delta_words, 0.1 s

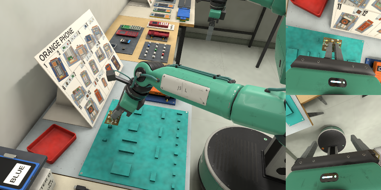R 353 447 1027, 0 100 0, 34 0 94, 110. L -62 531 531, -49 86 9, 17 -1 99, 9. Base. Camera 1406, 4 64 77, 100 -6 0

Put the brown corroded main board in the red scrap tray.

R right 0 tipaway 0 L left 20 near 44 ccw 1 close 9 B500500500
